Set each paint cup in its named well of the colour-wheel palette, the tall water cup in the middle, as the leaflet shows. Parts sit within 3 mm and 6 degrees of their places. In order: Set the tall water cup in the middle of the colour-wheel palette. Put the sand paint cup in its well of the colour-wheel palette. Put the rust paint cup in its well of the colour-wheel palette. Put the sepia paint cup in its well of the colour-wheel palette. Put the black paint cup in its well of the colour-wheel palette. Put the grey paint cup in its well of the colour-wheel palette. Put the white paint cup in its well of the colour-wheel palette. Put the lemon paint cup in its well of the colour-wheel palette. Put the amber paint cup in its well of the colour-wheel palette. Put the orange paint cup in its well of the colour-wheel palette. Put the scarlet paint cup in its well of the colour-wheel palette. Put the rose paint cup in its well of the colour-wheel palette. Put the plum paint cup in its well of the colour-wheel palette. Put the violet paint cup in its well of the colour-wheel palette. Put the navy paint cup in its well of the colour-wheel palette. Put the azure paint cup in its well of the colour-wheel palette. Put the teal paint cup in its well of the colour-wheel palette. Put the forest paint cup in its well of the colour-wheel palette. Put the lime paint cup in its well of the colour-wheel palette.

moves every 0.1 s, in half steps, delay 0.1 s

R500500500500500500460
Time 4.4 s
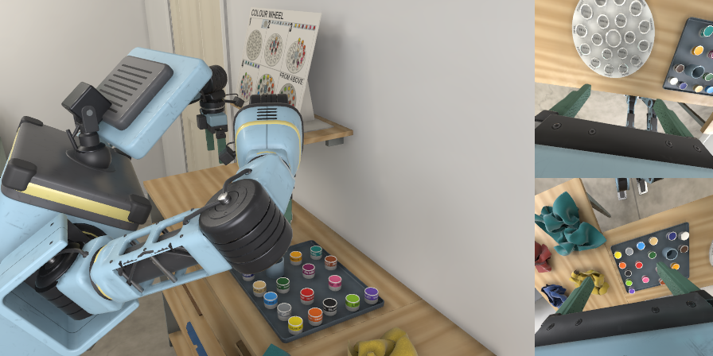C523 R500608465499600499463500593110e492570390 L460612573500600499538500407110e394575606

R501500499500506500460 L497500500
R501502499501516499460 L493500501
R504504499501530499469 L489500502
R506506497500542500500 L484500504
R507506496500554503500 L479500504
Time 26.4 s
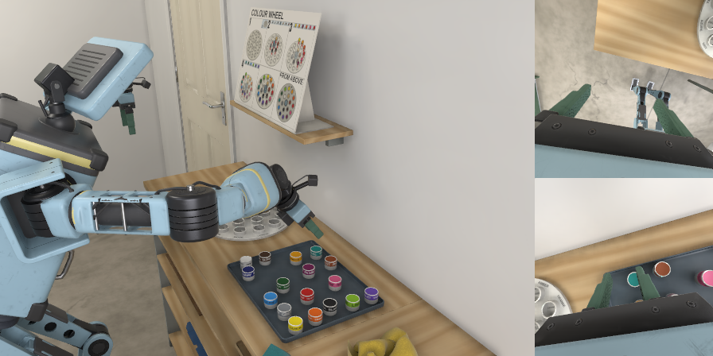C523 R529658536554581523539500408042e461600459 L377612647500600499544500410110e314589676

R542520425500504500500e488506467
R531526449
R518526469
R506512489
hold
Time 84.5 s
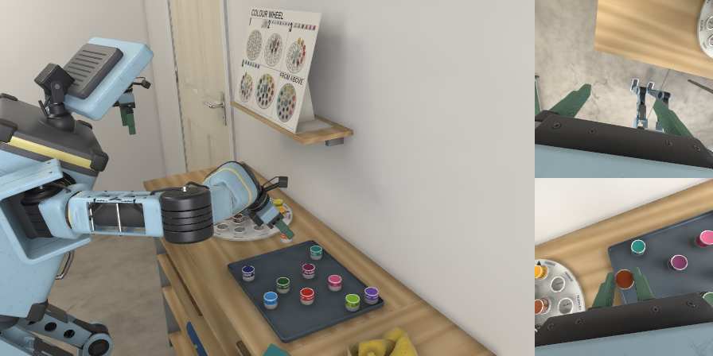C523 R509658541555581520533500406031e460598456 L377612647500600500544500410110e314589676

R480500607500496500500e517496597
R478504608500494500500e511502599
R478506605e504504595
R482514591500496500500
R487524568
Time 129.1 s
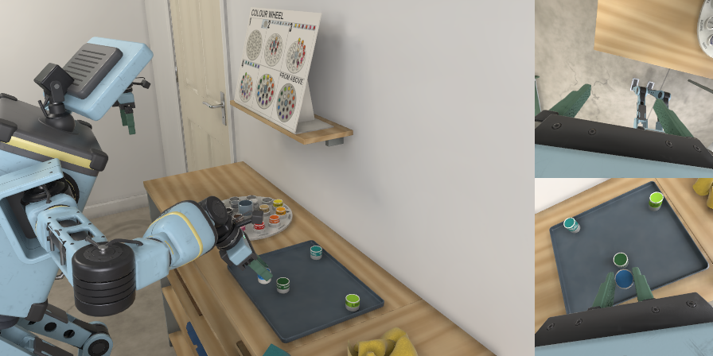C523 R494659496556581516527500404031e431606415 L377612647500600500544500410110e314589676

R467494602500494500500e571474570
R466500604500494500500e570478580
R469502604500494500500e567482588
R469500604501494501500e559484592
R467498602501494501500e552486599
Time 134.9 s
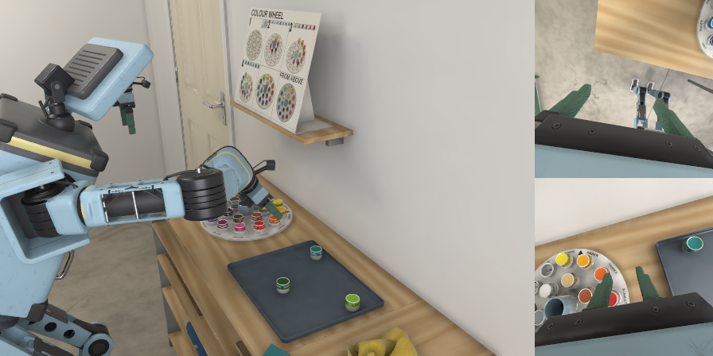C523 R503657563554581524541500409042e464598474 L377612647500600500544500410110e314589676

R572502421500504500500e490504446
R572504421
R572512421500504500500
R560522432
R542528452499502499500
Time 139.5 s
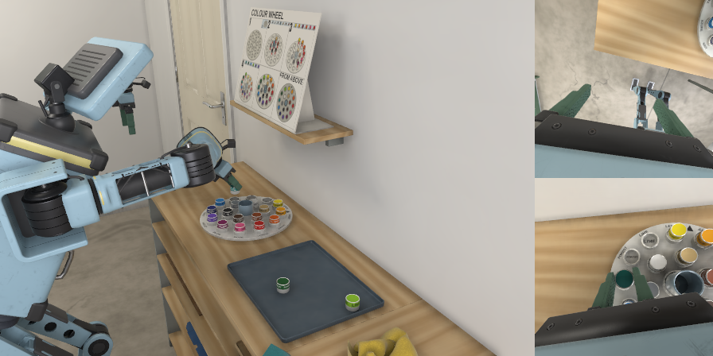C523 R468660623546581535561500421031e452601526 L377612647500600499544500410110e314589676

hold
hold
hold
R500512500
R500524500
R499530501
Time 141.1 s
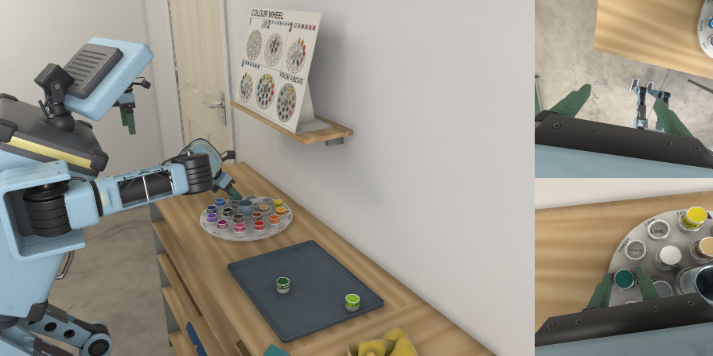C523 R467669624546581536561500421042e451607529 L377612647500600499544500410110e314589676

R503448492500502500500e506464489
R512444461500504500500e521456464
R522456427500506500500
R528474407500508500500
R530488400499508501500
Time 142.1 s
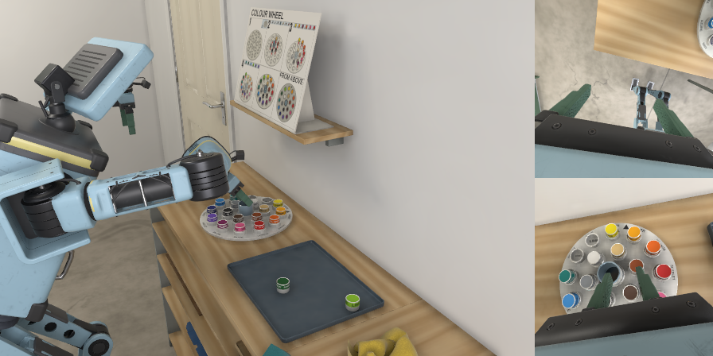C523 R479657585550581531552500415042e463596495 L377612647500600499544499410110e314589676

R531502399500508500500e503498404
R530504400500508500500e497504407
R530502400500508500500e491498406
R530502400499508501500
R531502399499508501500
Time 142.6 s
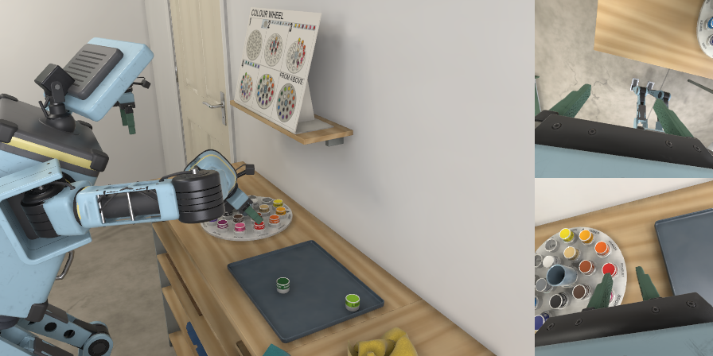C523 R488657557552581527546500411042e463595469 L377612647500600499544500410110e314589676

R530502398500508500500
R530502398500508500500e469508409
R531502399499508501500e464506415
R531502399499508499500e460510420
R531504399499508499500e456512421
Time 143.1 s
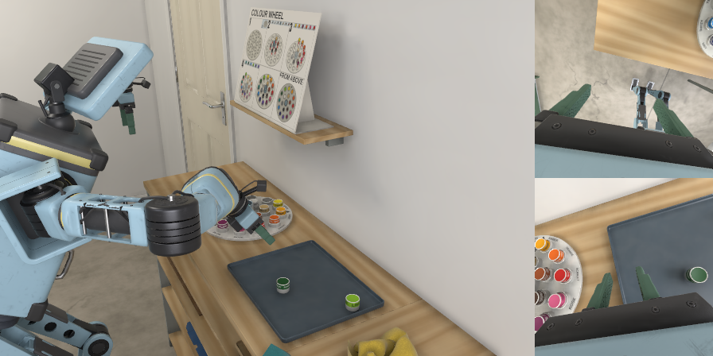C523 R496657529554581523539500408042e455598443 L377612647500600499544499410110e314589676

R531504399500508500500e453514426
R531506399500508500500e450516432
R527512406500508500500e452516443
R522522427500506500500
R516530450499504501500
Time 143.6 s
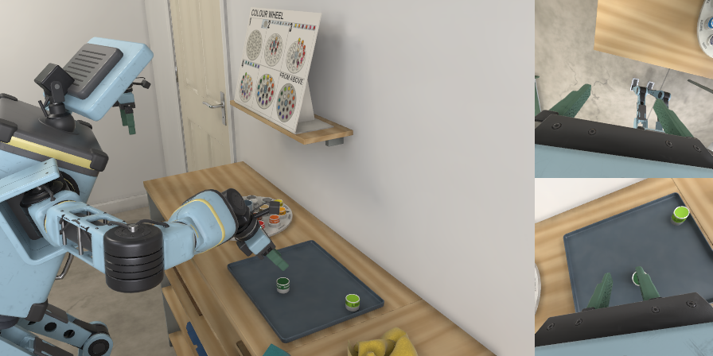C523 R505660502556581519532500405042e442602424 L377612647500600499544500410110e314589676

R508520473
R502506493500502500500
hold
hold
hold
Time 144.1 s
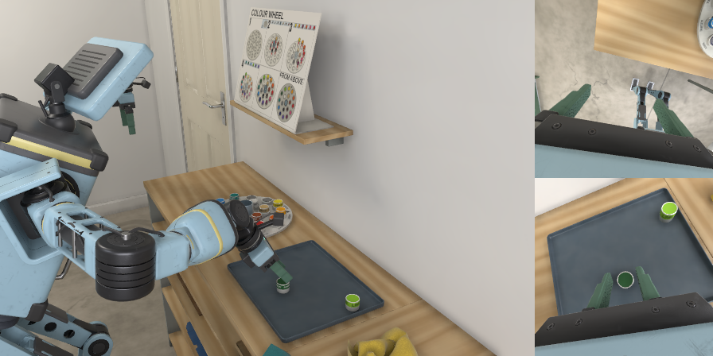C523 R506663498556581518531500405042e438604421 L377612647500600499544500410110e314589676

hold
R501516501
R501532501
R500532500
R500524500
R499512499
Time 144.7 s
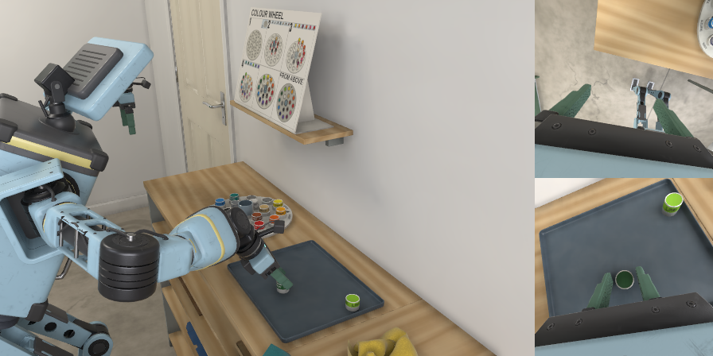C523 R506669498556581518531500405042e439605422 L377612647500600499544500410110e314589676

R499504499
hold
R500500500500500500460
R500500500500500500460
R500500500500500500462
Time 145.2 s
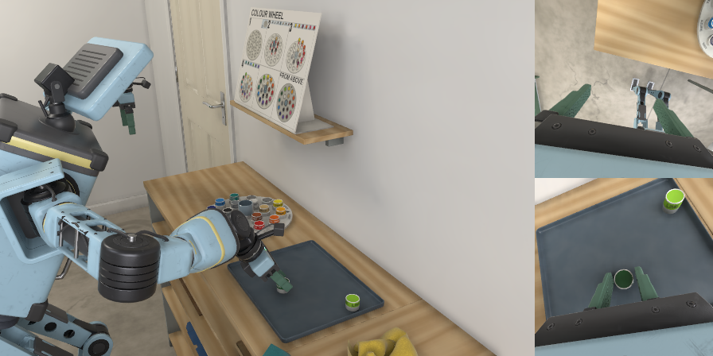C523 R506670498556581518530500405032e439605422 L377612647500600499544500410110e314589676

hold
R499496501
R498474504
R498448513500498500500
R493440542500494500500
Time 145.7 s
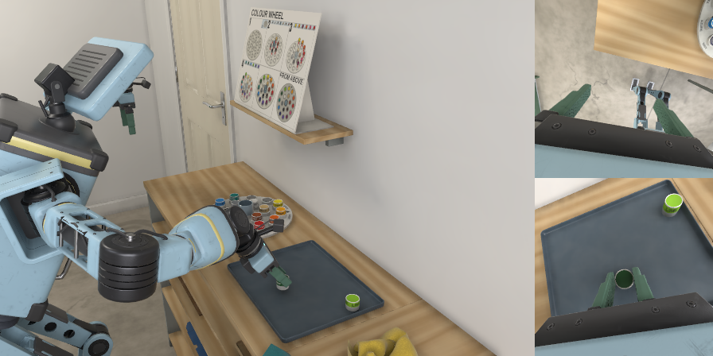C523 R506666498556581518531500405031e439605422 L377612647500600499544500410110e314589676

R488448575500492500500e537472539
R483464596500492500500e551472557
R481482603500492500500e550476568
R480492604500490500500e552482575
R481492603500490500500e547486579
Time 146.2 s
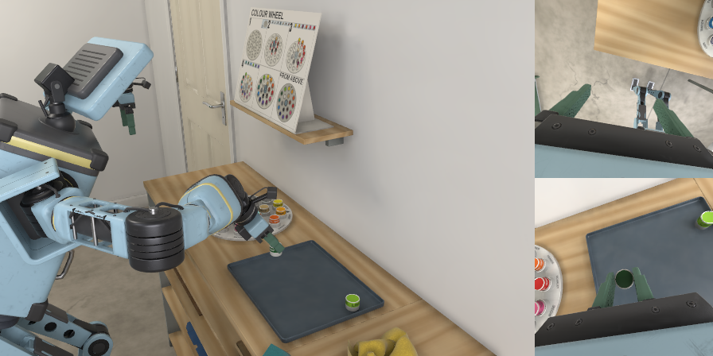C523 R502656521554581522538500407031e449599433 L377613647500600499544500410110e314589676

R481496603500492500500e543484583
R480498604501492499500e538488587
R480494604501490499500e531488586
R480496604500490500500
R481498603500492500500
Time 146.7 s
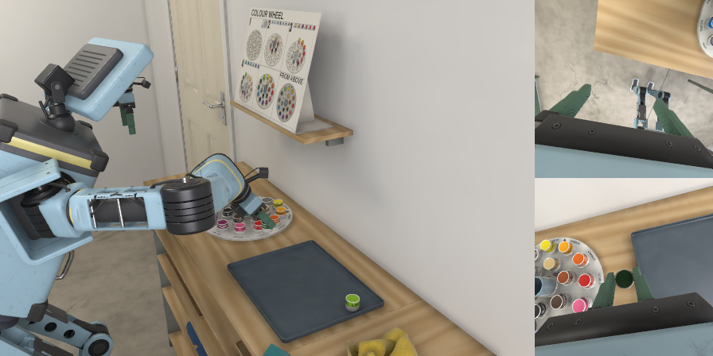C523 R496655550552581527546500411031e460595457 L377612647500600500544500410110e315589676

R481498603500492500500
R481496606500490500500e509496594
R480496604500490500500e503494593
R480494604501490499500e497496593
R480496604501492499500
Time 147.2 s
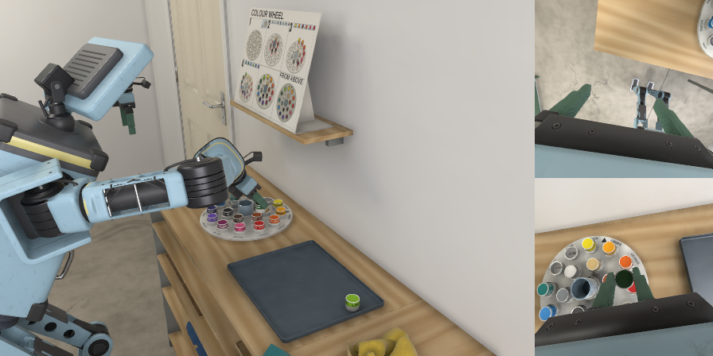C523 R490654579549581531553500415031e464594483 L377612647500600500544500410110e315589676

R481496603501492499500
R481498603500490500500
R481498603501490501500
R480502604501490499500
R480514598501492499500e463516592
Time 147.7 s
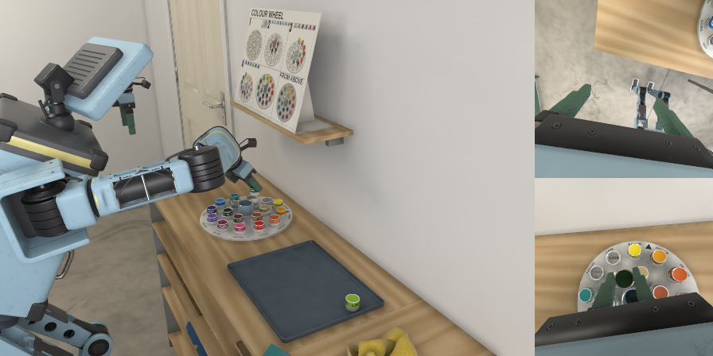C523 R485654608546581535560500420031e460596509 L377612647500600500544500410110e314589676

R483526593501492499500
R488540566500492500500
R495546535
R500530511501498499500
hold
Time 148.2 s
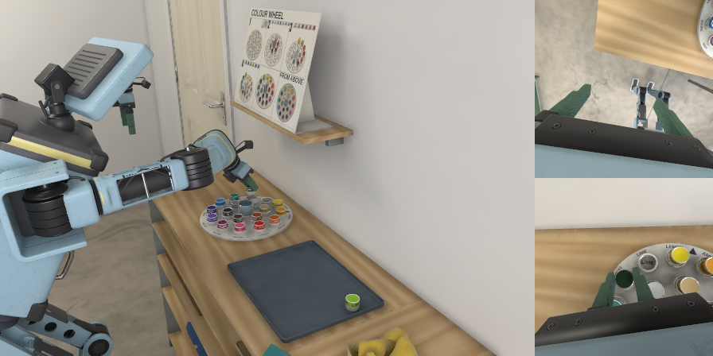C523 R481663626544581538565500424031e451604528 L377612647500600500544500410110e315589676

hold
hold
R503512500
R503524500
R500530500
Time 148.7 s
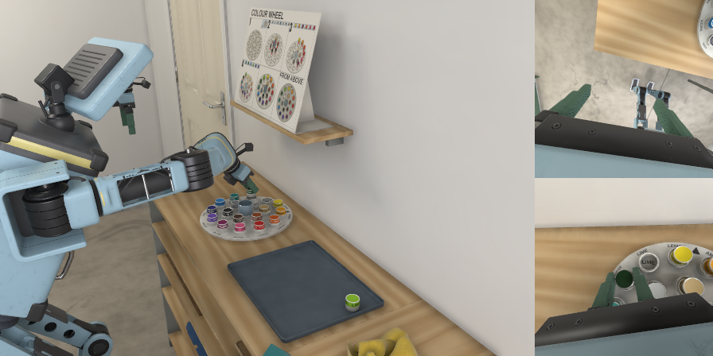C523 R481665626544581538565500424031e451605529 L377612647500600499544500410110e314589676

R499526501
R500518500
hold
hold
R500504500499500501511
hold
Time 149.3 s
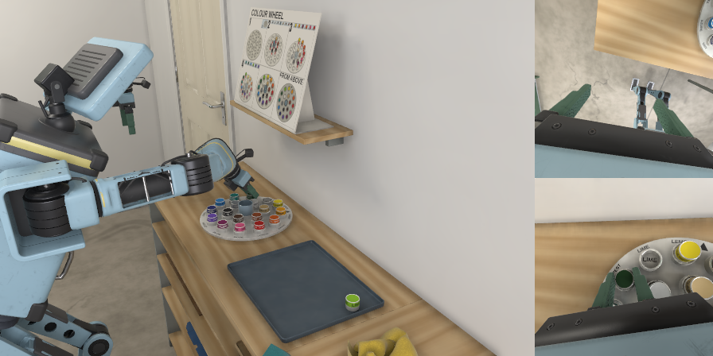C523 R481669626545581539565500424031e450608529 L377612647500600499544500410110e314589676

hold
hold
R500484500
R501456499500502500500
R511442476500504500500
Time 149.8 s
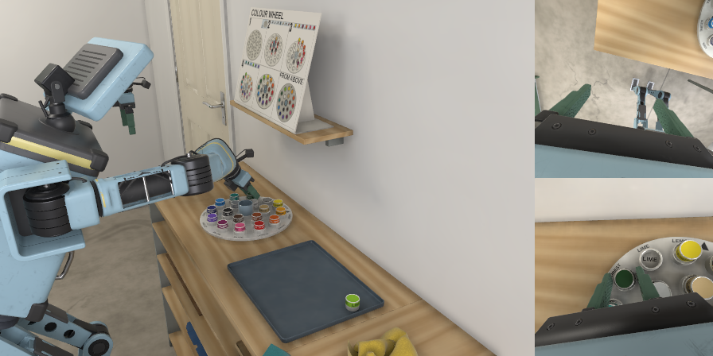C523 R481668626544581538565500424042e450608529 L377612647500600499544500410110e314589676

R523448443500506500500
R538464415500508500500
R542482405500508500500e539476413
R544494401500508500500e534478410
R544500401500508500500
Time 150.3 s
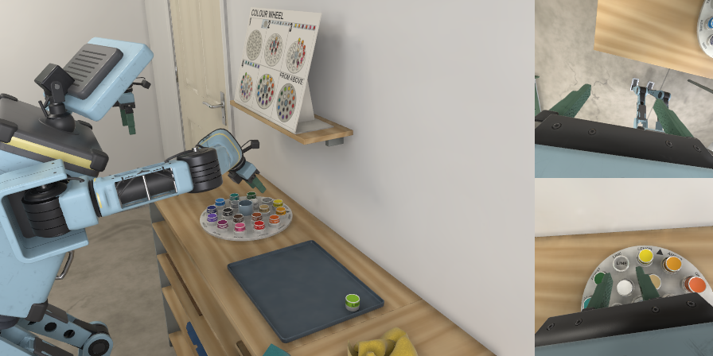C523 R489657610547581536561500420042e459599513 L377612647500600499544500410110e315589676

R543500399500510500500
R543504399499510501500
R544502401499510501500
R543502402500508500500e505492415
R541502401500508500500
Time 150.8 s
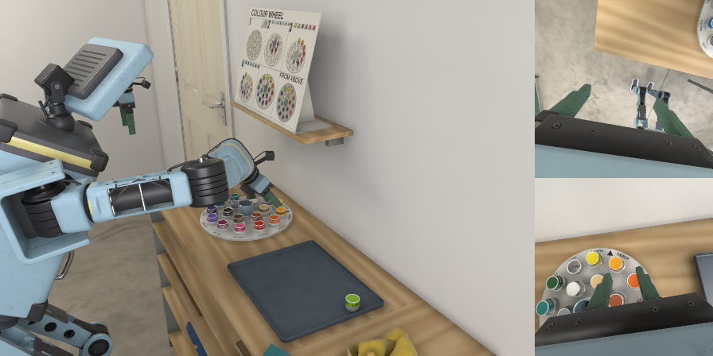C523 R501657582550581531553500415042e464598489 L377612647500600499544500410110e314589676

R543502399500510500500
R543504399499510501500
R544502401499508501500
R543500402500508500500e485498426
R543502399500510500500e482500429
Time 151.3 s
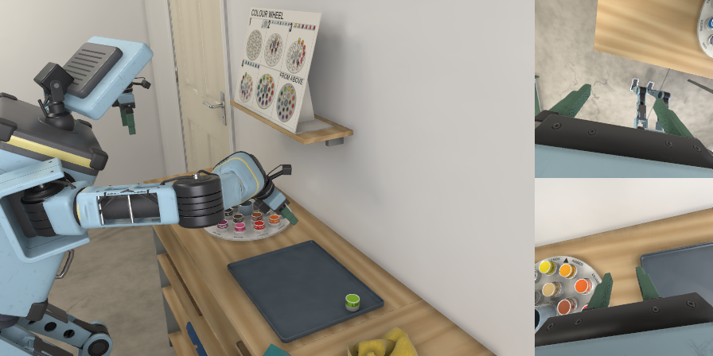C523 R513657554552581527546500411042e463598466 L377612647500600499544500410110e314589676

R544500401500510500500e479502431
R543502402500510500500e478504436
R544500401500510500500e476504440
R543502399499508501500e476504446
R543500402500508500500
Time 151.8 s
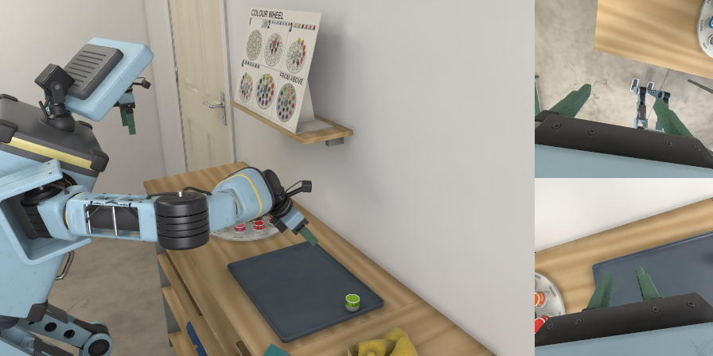C523 R525658527554581522538500407042e457599448 L377612647500600499544500410110e315589676

R543502399500510500500
R543502399500510500500
R543502399500508500500
R541506401499508499500e481504471
R543510402499510499500e486502480
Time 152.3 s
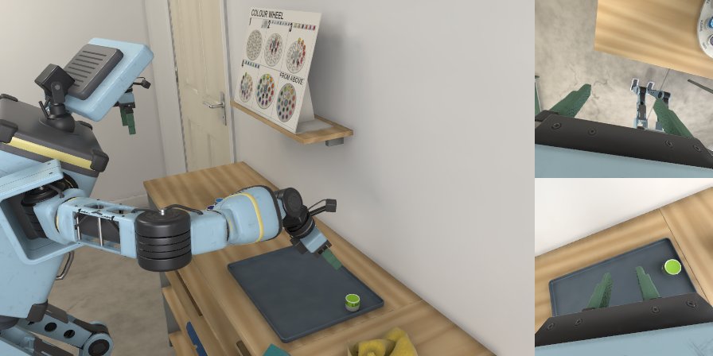C523 R537658499556581518530501405042e451601436 L377612647500600499544500410110e315589676

R536518416500508500500
R526530437500506500500
R515526464500504500500
hold
hold
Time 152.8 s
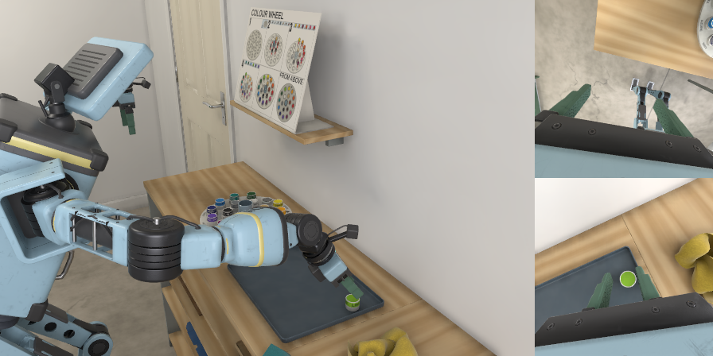C523 R546663480557581514524500403042e449604432 L377612647500600499544500410110e314589676

hold
R500500500
R501508499
R503522500
R501530501
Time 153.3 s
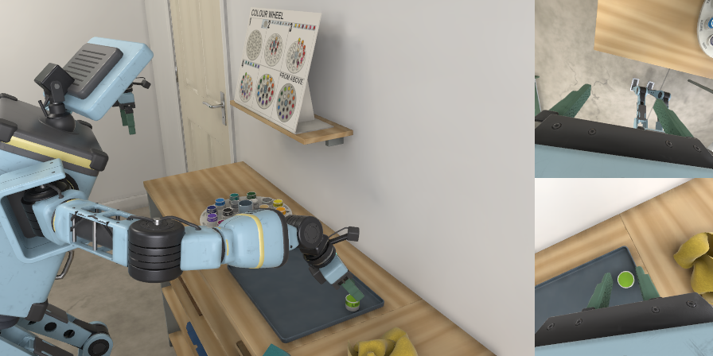C523 R546664479557581514524500403042e449604433 L377612647500600499544500410110e314589676

R500528500
R500518500
hold
hold
R500500500500500500460
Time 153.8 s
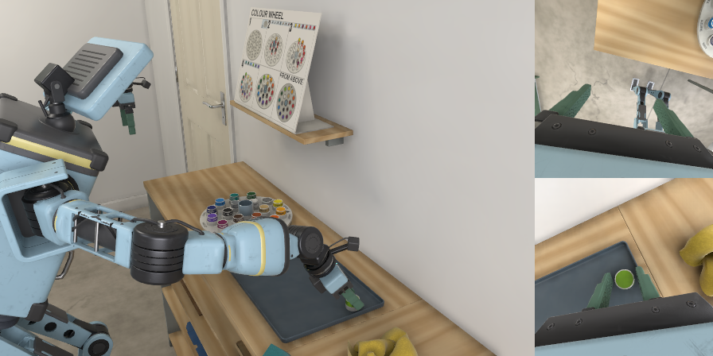C523 R546670479557581514524500403042e450606434 L377612647500600499544500410110e314589676

R500500500500500500460
R500500500500500500465
hold
R500496500
R498474504
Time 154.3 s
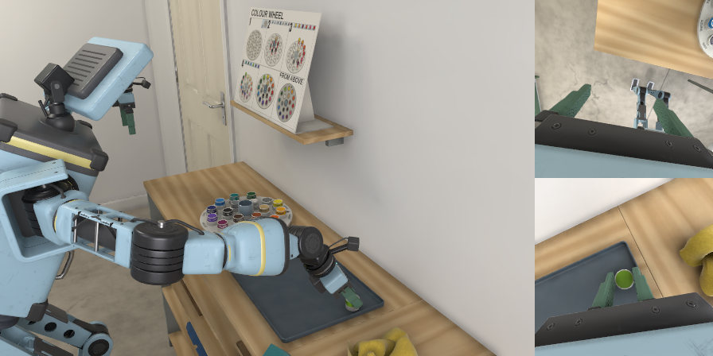C523 R546670479557581514524500403031e450606434 L377612647500600499544500410110e314589676

R495450515
R483446546500496500500
R472458578500494500500e511478514
R467474597500494500500e516480526
R464488602500494500500e520486533
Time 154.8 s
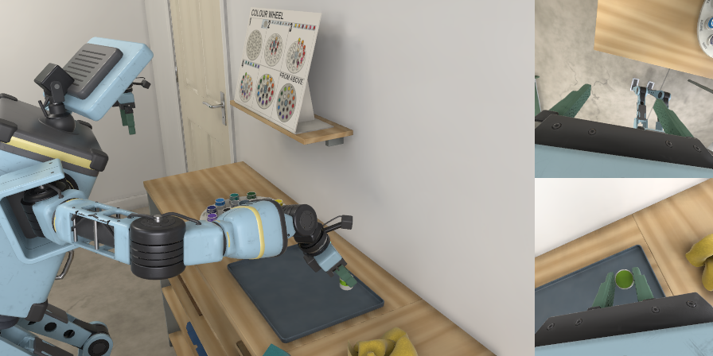C523 R542660489557581516526500404031e450602434 L377612647500600500544500410110e315589676

R464496602500494500500
R464500602500494500500
R464502602500492500500
R464500602500492500500e525492553
R464500602500494500500e524490557
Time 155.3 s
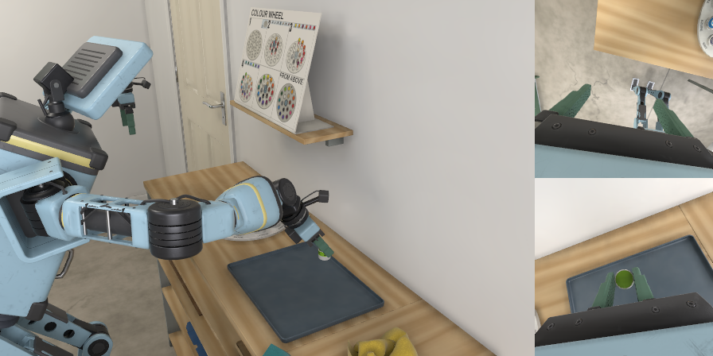C523 R532658517556581519532500405031e456600445 L377612647500600499544500410110e314589676

R463498604500494500500e524494563
R463498604500494500500e521494566
R464500602500494500500e519492573
R464500602500492500500
R463502601500492500500
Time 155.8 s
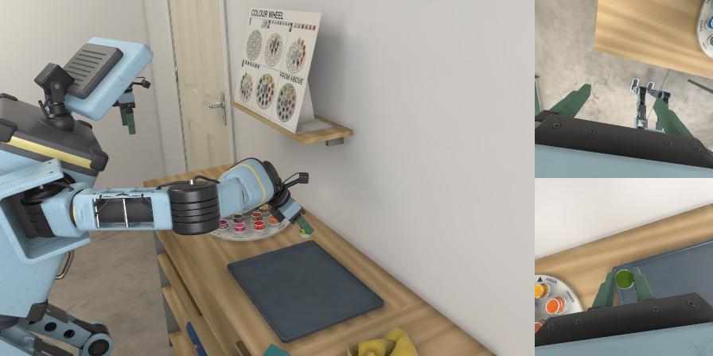C523 R522658546554581522538500407031e463598463 L377612647500600500544500410110e314589676

R464500602500494500500
R464498602500494500500e505498584
R464500602500494500500e499496583
R464498602501494499500e495500585
R463500601501494499500e490504586
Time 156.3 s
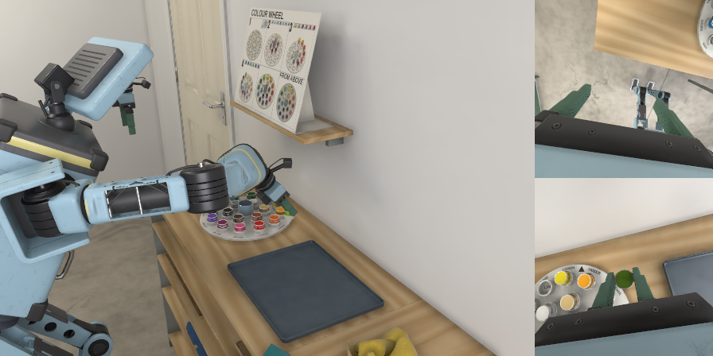C523 R512658574553581525544500410031e464598486 L377612647500600500544500410110e314589676

R464500602500492500500
R464500602500492500500
R464498602500494500500
R463504601500494500500
R465510597501494499500
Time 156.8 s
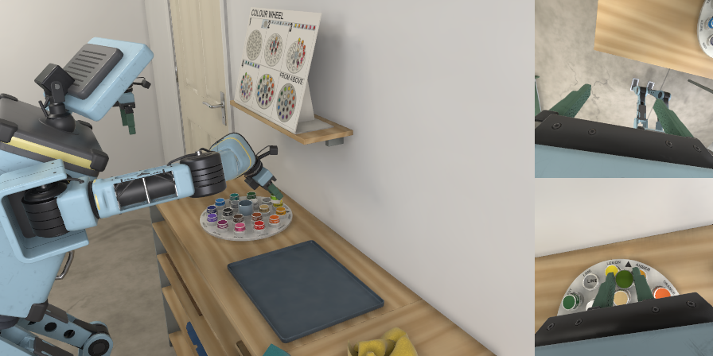C523 R502658602551581528549500413031e459600512 L377612647500600500544500410110e315589676

R472520578501494499500
R482526550
R492518524
hold
hold
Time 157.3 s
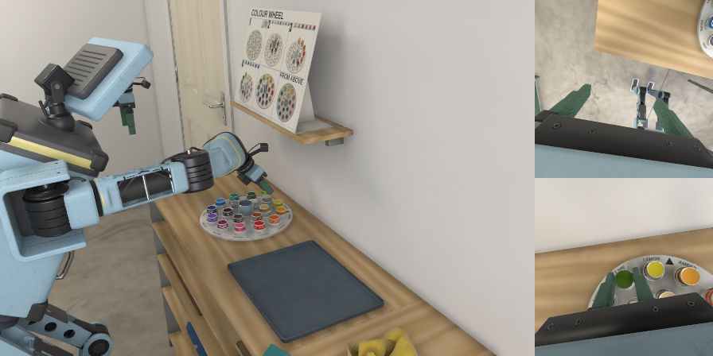C523 R495663620550581530552500415031e451606529 L377612647500600499544500410110e315589676

R500500500
R500502500
R501512501
R503522500
R501528501
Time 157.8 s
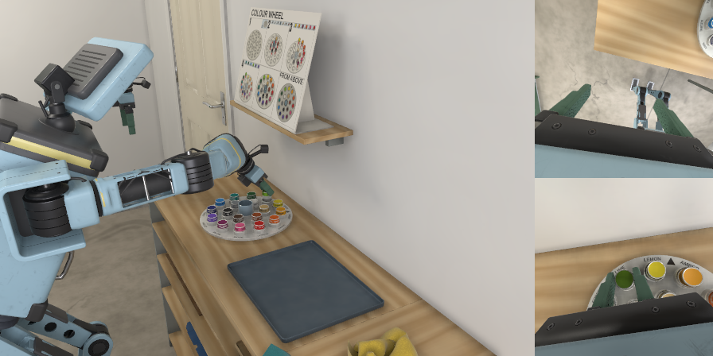C523 R495665621550581531552500415031e451607529 L377612647500600499544500410110e315589676

R500528500
R501518499
hold
hold
R500504500500500500511
hold
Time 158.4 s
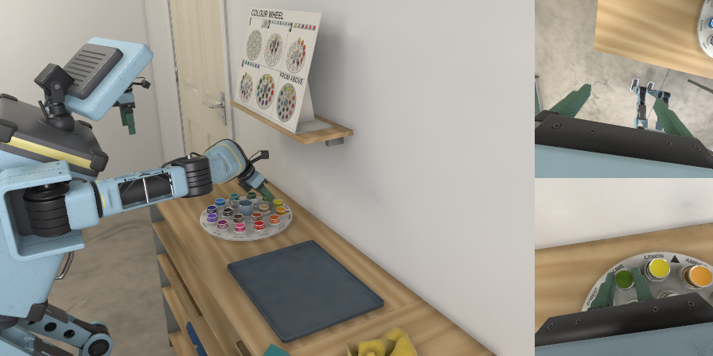C523 R495669620550581531552500415031e450610529 L377612647500600499544500410110e314589676

hold
hold
R500486500
R497462497500498500500
R486440488e515454478
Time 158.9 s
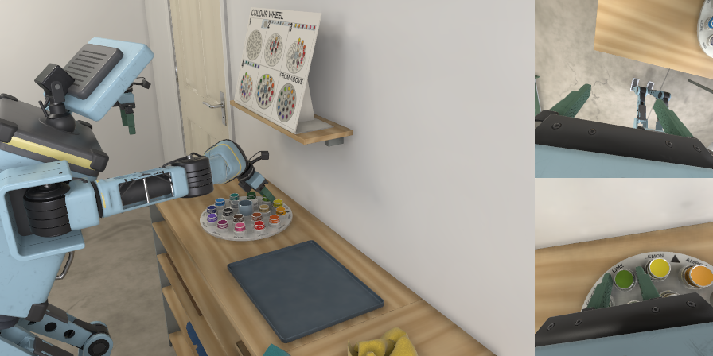C523 R495668620550581531552500415042e450609529 L377612647500600499544500410110e315589676

R471430472500498500500
R457430458499498501540
R449436449499498501540
R445446445500496500540
R442452442500496500540
